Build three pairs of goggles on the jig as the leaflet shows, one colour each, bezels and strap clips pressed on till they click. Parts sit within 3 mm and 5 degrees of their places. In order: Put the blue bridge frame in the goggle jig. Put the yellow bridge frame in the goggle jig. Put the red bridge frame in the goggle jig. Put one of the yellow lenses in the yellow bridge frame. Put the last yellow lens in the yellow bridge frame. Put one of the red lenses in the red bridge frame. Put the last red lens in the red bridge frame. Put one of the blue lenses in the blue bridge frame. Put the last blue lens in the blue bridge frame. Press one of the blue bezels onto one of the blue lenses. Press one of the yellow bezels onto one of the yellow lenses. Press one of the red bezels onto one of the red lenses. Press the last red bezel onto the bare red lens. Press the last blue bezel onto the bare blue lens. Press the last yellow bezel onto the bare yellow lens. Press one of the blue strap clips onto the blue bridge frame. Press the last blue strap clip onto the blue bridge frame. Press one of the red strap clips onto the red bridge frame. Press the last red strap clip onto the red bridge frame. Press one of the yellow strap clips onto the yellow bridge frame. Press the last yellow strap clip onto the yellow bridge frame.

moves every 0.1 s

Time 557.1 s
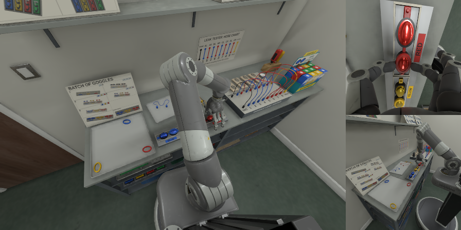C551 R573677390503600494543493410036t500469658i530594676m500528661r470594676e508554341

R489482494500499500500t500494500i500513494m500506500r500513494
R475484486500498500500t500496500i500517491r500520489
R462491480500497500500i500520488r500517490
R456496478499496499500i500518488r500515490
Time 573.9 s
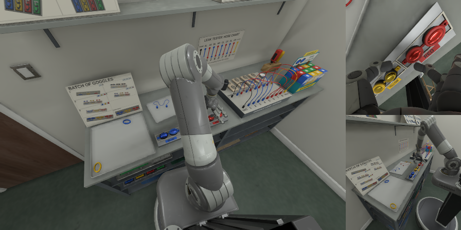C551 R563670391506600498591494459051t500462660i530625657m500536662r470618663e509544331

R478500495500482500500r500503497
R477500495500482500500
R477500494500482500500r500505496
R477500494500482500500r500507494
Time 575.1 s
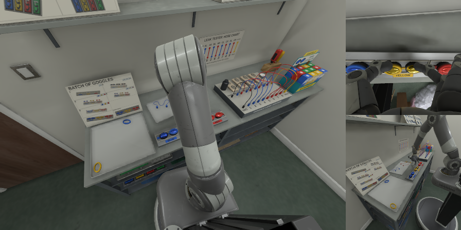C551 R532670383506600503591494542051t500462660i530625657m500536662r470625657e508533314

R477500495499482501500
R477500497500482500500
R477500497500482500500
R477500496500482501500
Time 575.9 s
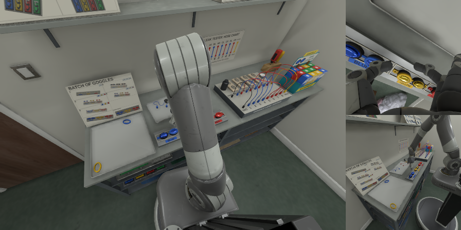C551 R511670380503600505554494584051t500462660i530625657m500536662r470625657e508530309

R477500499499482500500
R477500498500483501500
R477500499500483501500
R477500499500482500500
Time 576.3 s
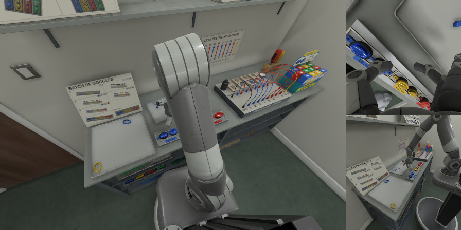C551 R501670380502600505528495596051t500462660i530625657m500536662r470625657e507530308

R477500500500482500500
R477500500500482501500
R477500500500482501500
R477500500500482500500
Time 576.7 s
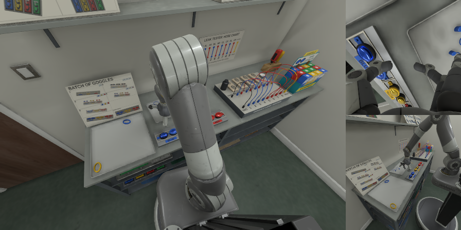C551 R490670380500600505500495600051t500462660i530625657m500536662r470625657e506531309

R477500500500482500500
R477500501500482500500
R477499502500482500500
R477500502499482500500
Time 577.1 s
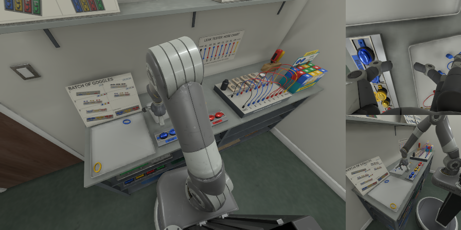C551 R480670380499600505471495596051t500462660i530625657m500536662r470625657e504532310

R477500502499482500500
R477500502500483501500
R477500502500483501500
R478500502500482500500e492505504
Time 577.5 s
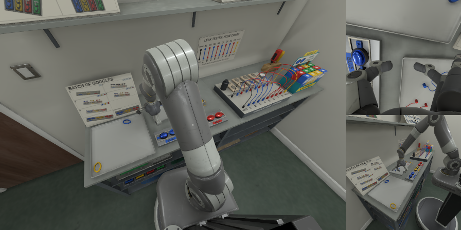C551 R469670381498600504446496584051t500462660i530625657m500536662r470625657e502534313

R477500502500482500500
R476500502500482500500
R477499502500482500500
R478500503500482501500
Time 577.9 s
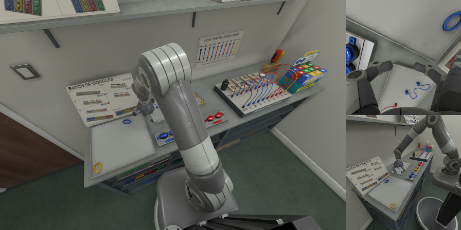C551 R459670382497600503424496565051t500462660i530625657m500536662r470625657e499537315

R477500502500482501500
R477500502500482500500
R477500502500482500500
R477500502500483500500
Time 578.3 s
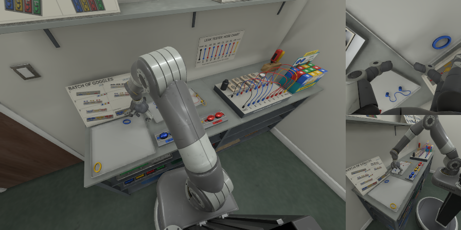C551 R448670383497600502409496541051t500462660i530625657m500536662r470625657e496540318

R477500503500483500500
R477500502500482500500
R477501502500482501500
R477501502500482501500
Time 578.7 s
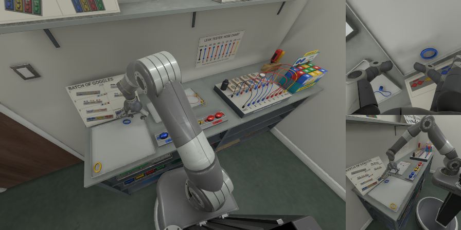C551 R438671384496600500401496514051t500462660i530625657m500536662r470625657e493544322

R477501503500482500500
R477501503500482500500
R477502502500482500500
R477503502501482500500
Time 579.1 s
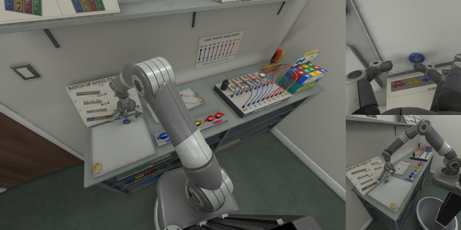C551 R427672385497600499401497485051t500462660i530625657m500536662r470625657e489549326

R478504502501483501500
R479505502500483501500
R482506503500482500500
R484508502500482500500
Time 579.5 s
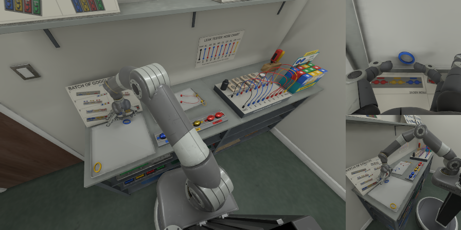C551 R419674386497600498409497458051t500462660i530625657m500536662r470625657e486556329

R488508501500482500500
R492508501500484500500
R495510501501488501500
R497509500501493501500
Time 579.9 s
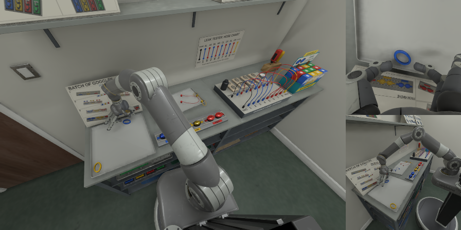C551 R415678386497600498421497439051t500462660i530625657m500536662r470625657e484561332

hold
R500500500500500500500
hold
hold
R502506500500499500500
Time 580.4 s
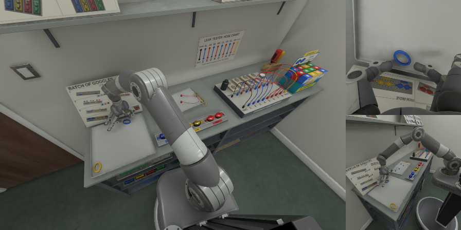C551 R415679386497600498421497438051t500462660i530625657m500536662r470625657e483561333

R502513500500498500500
R501515500
R501512499
R501507500
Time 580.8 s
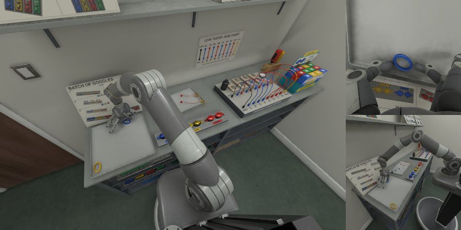C551 R416685386498600498422497437051t500462660i530625657m500536662r470625657e483564334

R500505500
R500503500
R500502500
hold
hold
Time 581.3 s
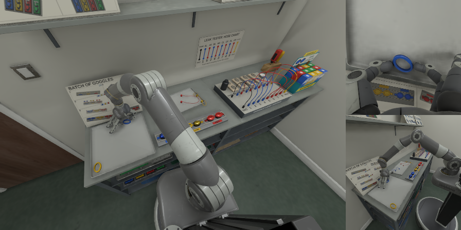C551 R415686386497600498422497437051t500462660i530625657m500536662r470625657e482565335

hold
Rt500505498m500496498
Rm500495498
hold
Rm500497499
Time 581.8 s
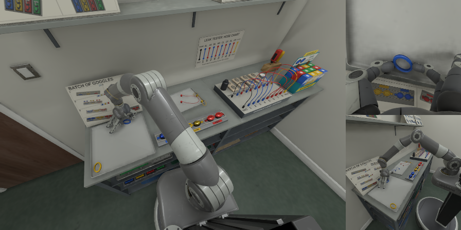C551 R415686386497600498422497437043t500466658i530625657m500532661r470625657e482565335

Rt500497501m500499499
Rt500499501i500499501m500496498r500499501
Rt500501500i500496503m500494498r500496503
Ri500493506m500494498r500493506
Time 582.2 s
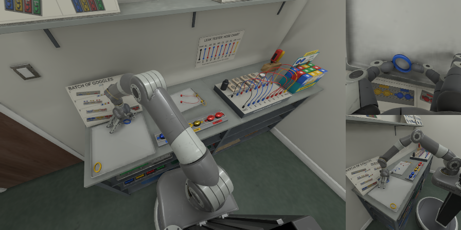C551 R415686386497600498422497437041t500464659i530622659m500529659r470622660e482565335

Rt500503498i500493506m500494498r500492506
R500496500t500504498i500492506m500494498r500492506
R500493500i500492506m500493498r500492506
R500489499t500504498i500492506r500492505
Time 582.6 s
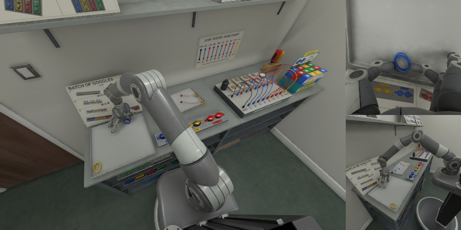C551 R415684386498600498422497437035t500467657i530613667m500525658r470613667e483564334

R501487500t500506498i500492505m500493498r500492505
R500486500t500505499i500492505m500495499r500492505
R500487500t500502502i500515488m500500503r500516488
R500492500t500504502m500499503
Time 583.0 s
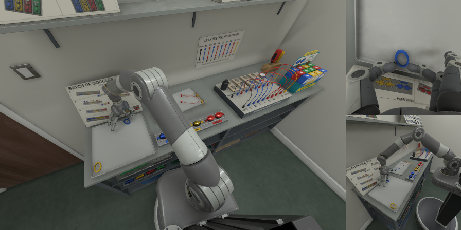C551 R416678386497600498422497437026t500471657i530614665m500521659r470614666e484561333

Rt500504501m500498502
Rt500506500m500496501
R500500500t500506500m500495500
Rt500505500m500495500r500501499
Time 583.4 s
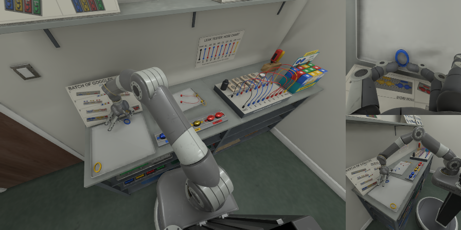C551 R416678386497600498422497437017t500477658i530624657m500517660r470624657e484561333

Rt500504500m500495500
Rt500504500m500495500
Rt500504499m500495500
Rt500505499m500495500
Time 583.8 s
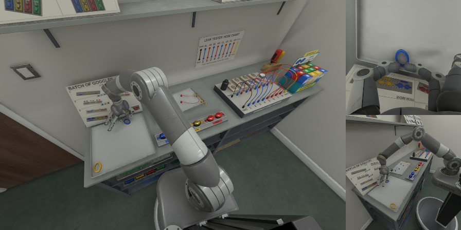C551 R416678386497600498422497437007t500481658i530624657m500511660r470624657e484561333

Rt500494500m500512500
Rt500484502m500522500
Rt500480502m500525502
hold
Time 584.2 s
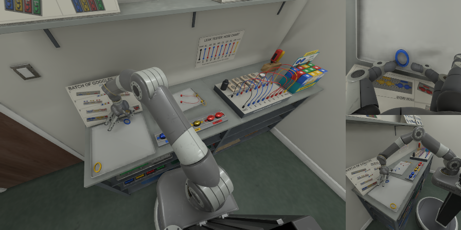C551 R416678386497600498422497437041t500467660i530624657m500531661r470624657e484561333

Rt500492501
hold
hold
hold
R501499500502495502500t500505498m500495498
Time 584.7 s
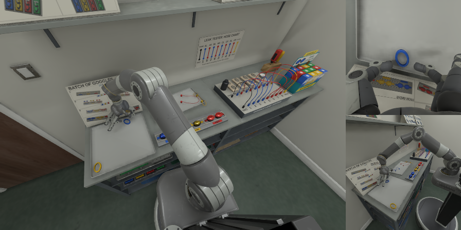C551 R416678386497600498422497437051t500462660i530624657m500536662r470624657e484561333

R501499501505490504500
R502500501506488506500t500505498
R501501500505488506500m500497500
R501501500505488506500m500498500
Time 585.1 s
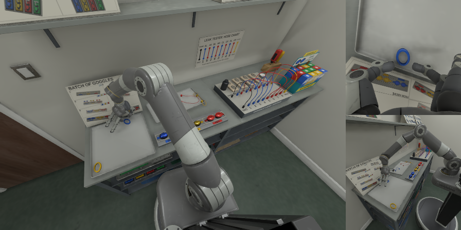C551 R416678386490599505435497424041t500467658i530624657m500531660r470624657e489556332

R501501500504489505500m500499500
R501500500502494503500
hold
hold
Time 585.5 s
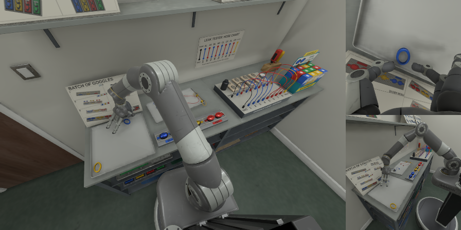C551 R416679386484598507443497418039t500467658i530624657m500530660r470624657e492554333

hold
R501507499
R501514499
R500515500
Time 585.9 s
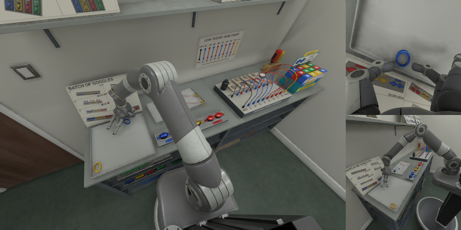C551 R416682386484599507443496418039t500467658i530624657m500530660r470624657e491556334

R500511501
R500508500
R500506499
R500503500
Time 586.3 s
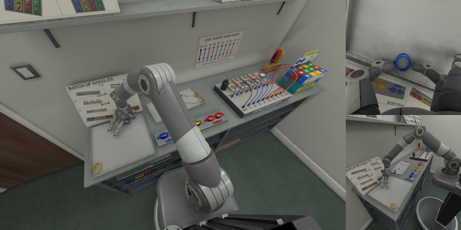C551 R416686386484599507443496418039t500467658i530624657m500530660r470624657e490558335

hold
R500501500
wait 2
Rt500505500m500495500
hold
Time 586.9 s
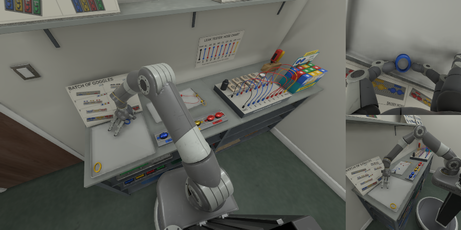C551 R416686386484599507443497418038t500468658i530624657m500529660r470624657e490558335

Rm500495500
Rt500500499m500498499
Rt500501499i500497502m500495498r500497503
Rt500502498i500494505m500494497r500493506
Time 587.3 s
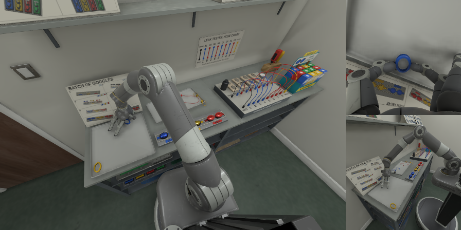C551 R416686386484599507443497418034t500470658i530622659m500527660r470623658e490558335

R500498501t500503499i500493506r500493506
R500495501i500492506r500492506
R500491500i500492506m500494498r500492506
R501488499t500504498i500492506r500492506
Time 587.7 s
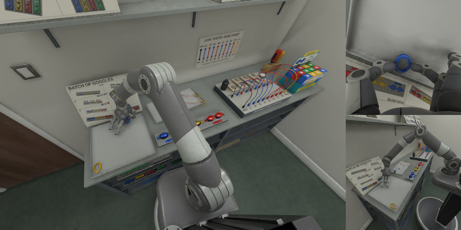C551 R416683386484598507443497418034t500470658i530613666m500527660r470614666e491557334

R501487500t500505498i500492505m500493498r500492505
R500486501i500492505m500492497r500492505
R500489500i500493504r500492505
R500495500i500492505r500492505
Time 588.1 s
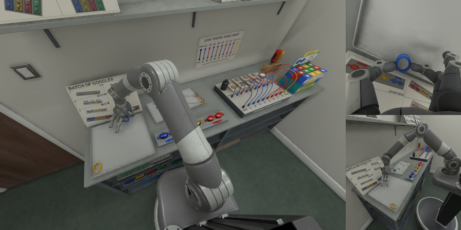C551 R416678386484598507443497418033t500470658i530605672m500527660r470604672e492554333

R500499500
Ri500494503r500496502
hold
R502495499500501500500
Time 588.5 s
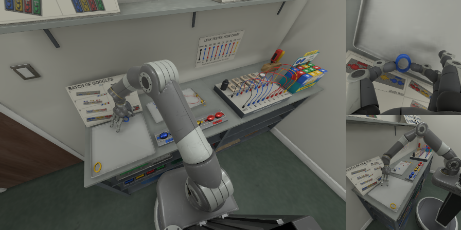C551 R416678386484599507442497418033t500470658i530597675m500527660r470599675e492554333

R506488497500505500500i500498501r500498501
R511484495500510500500
R516488492500514500500
R519492490500517500500
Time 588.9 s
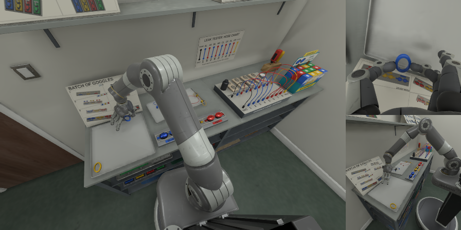C551 R422673383485598510429496430033t500470658i530596676m500527660r470597676e495548328

R521495489500518500500
R523496489500518500500
R523497489500518499500
R522498489500518499500
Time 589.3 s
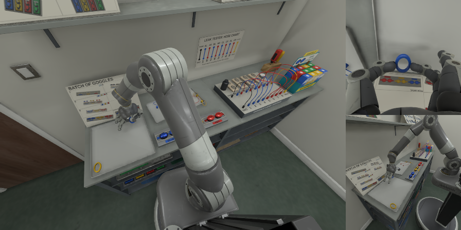C551 R432671379489598514412497453033t500470658i530596676m500527660r470597676e497541320

R522498489500518500500
R523499489500518500500
R523499489499518499500
R522499489499517499500
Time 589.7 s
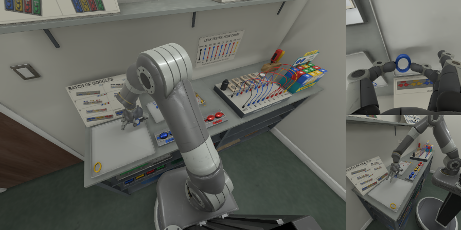C551 R442670374493598516402496479033t500470658i530596676m500527660r470597676e499536313

R522500489500517499500
R523500489500518499500
R522500489500518500500
R522500490500518500500
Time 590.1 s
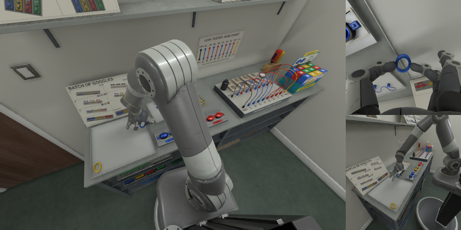C551 R452671369497598518400496507033t500470658i530596676m500527660r470597676e500532306

R523500489500518499500
R523500489500518499500
R523500490500518499500
R522500490499518500500
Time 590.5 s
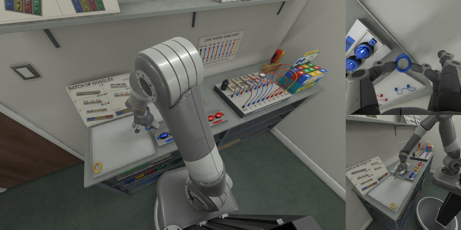C551 R463671364503598518406497535033t500470658i530596676m500527660r470597676e501529301

R522500489499518500500
R523500489500517499500
R522501489500517499500
R522501490500518500500
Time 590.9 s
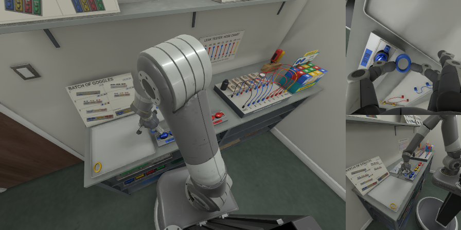C551 R473671360507598516420496560033t500470658i530596676m500527660r470597676e504527297

R522501490500518500500
R522501490500518499500
R520502491500518499500
R517503492500518500500e498499495
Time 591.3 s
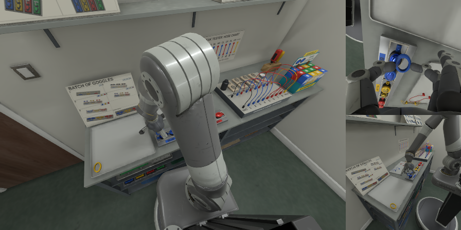C551 R482672355512598513440496580033t500470658i530596676m500527660r470597676e506526294

R515502493499518500500
R511504494499516499500
R508506497500512499500
R505506498500507500500
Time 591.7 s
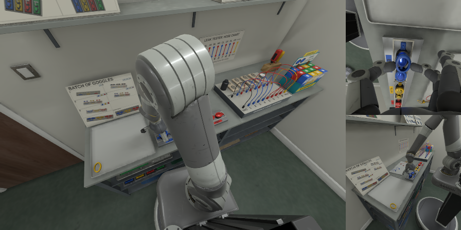C551 R487674353515598510459497591033t500470658i530596676m500527660r470597676e504526294

hold
hold
hold
R500502500500500500500t500508497i500501499m500488495r500500499
R500504500t500510496i500500499m500484494
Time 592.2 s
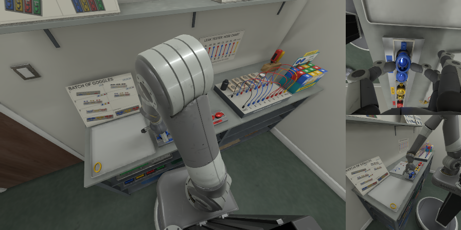C551 R487674353514598510460497592033t500470658i530596676m500527660r470597676e503526294

R500505500m500484493r500499500
R500505500t500511495i500499500r500498501
R500505500
R500505500i500499501
